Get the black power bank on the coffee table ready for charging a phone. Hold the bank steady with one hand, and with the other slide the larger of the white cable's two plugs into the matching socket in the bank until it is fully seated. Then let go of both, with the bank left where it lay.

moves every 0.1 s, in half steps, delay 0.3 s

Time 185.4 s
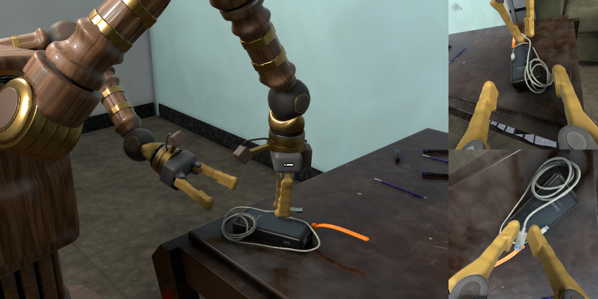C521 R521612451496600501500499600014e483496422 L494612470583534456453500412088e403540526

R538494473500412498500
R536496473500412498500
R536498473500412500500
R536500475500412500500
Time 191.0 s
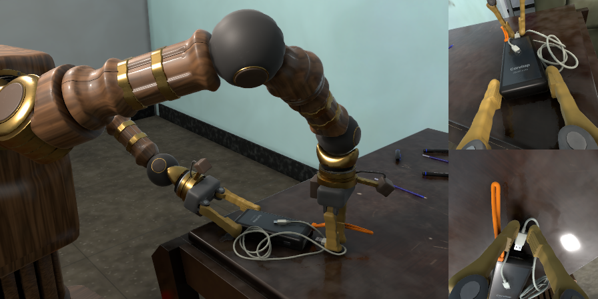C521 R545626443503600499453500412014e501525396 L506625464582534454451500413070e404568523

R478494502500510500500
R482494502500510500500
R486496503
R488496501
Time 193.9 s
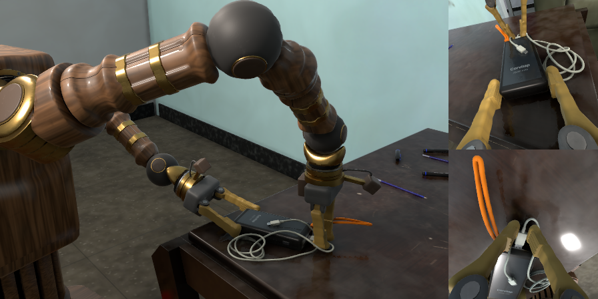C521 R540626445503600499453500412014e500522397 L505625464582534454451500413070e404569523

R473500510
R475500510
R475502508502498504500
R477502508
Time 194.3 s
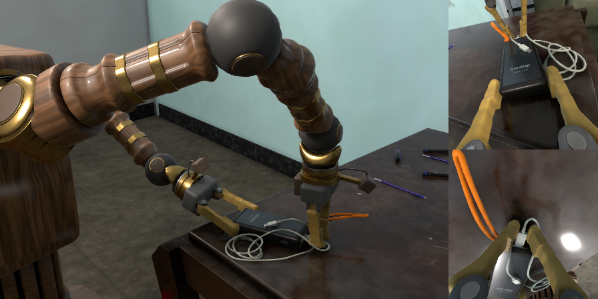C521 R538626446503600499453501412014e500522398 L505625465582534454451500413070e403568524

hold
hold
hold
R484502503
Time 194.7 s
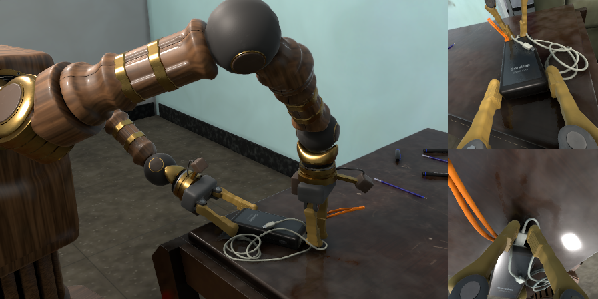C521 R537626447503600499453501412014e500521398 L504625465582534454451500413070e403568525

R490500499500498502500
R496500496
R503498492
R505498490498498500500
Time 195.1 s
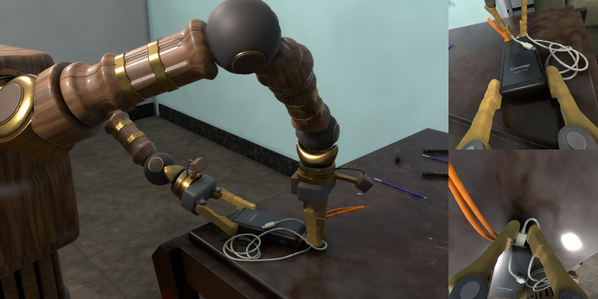C521 R537626447503600499453501412014e500521398 L504625466582534454451500413070e403568525

R507496491
R505496492
hold
R501496494
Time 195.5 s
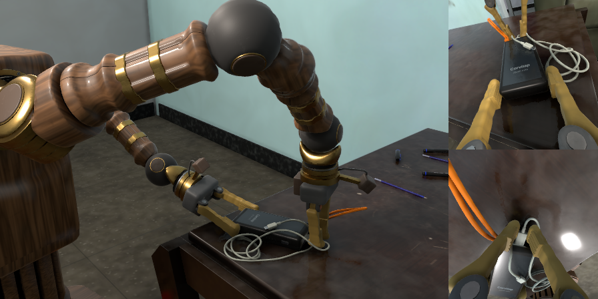C521 R538626446503600499453501412014e500522398 L505625465582534454451500413070e404568524

hold
R498496496
L494496497500500500513
hold
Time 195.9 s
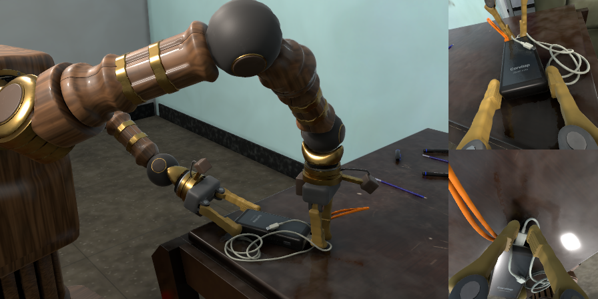C521 R539626446503600499453500412014e500522398 L506625464582534454451500413070e404568523

hold
hold
R496496498500500500510 L497494494
R496496498500500500507
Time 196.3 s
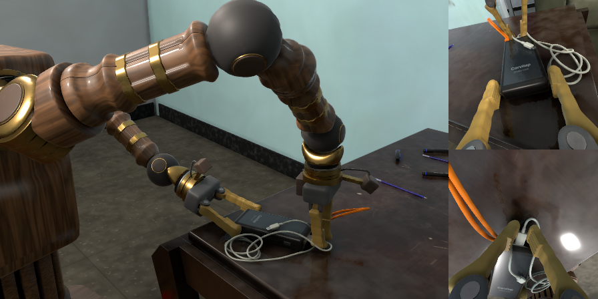C521 R539626446503600499453500412014e500522398 L506625464582534454451500413083e404568523

hold
R498498498
hold
R498494496 L494494497
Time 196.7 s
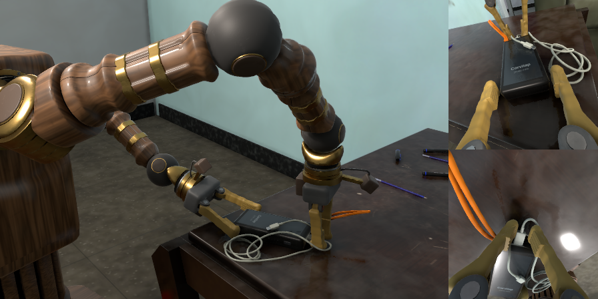C521 R539626446503600499453500412021e500522398 L506625464582534454451500413084e404568523

R498490496 L490494499500500498505
R501484494 L484492505
R501476494 L475490508500500500511
R501466492 L465484515
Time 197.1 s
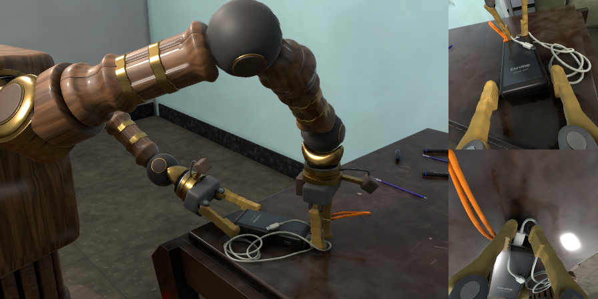C521 R539626446503600499453500411021e500522398 L506625464582535454451500413084e404568523

R499456490500500498517e498494500 L456478518500500500504
R497446488e495490494 L448468524
R493438483500500500540e491486489 L443456527
R488428481500500500540e487478487 L441446529
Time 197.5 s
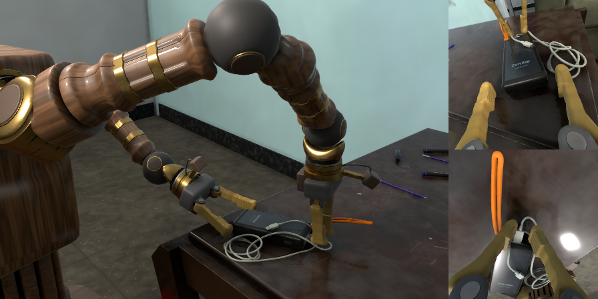C521 R539623445503600499454500411021e499521396 L503624466582534454451500413096e403566526

R482424478498500500540e483474485 L443442527
R482430480498500500528 L452450520
R483446483 L465462513
R489468487
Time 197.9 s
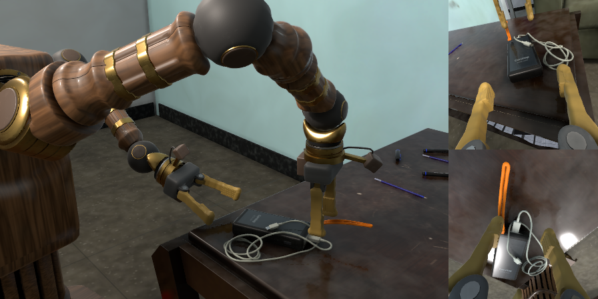C521 R539613443503600499454501411072e496517391 L494618471582534455452500412100e399556534

L492488501
L496494498
hold
hold
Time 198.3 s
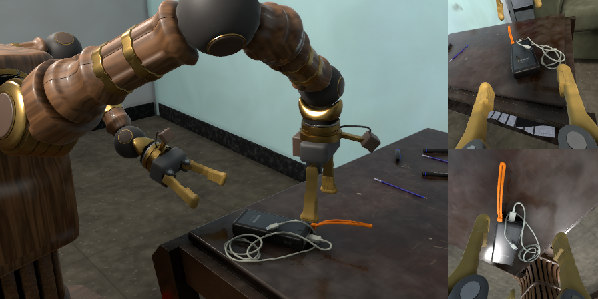C521 R536604441503600499454501411100e492513386 L487612474582534455452500412100e396548539

hold
hold
hold
hold
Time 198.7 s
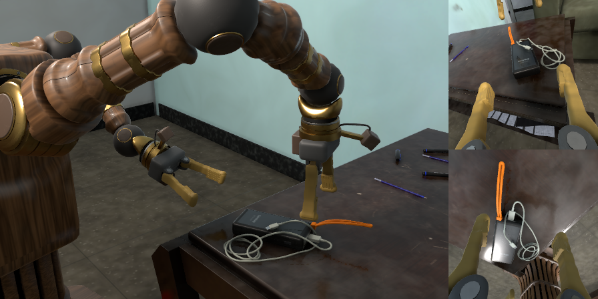C521 R536603441503600499454500411100e492513386 L487611475582534454451500413100e395547539

hold
hold
hold
hold
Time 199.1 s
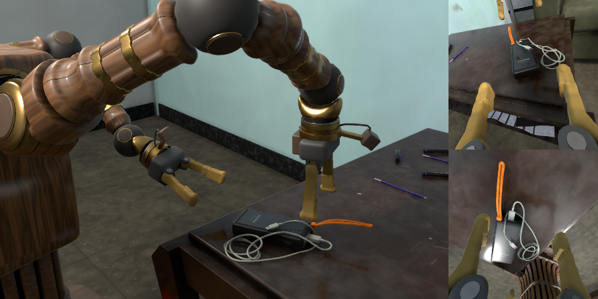C521 R536604441503600499454500411100e492513386 L487611475582534454451500413100e395547539

done
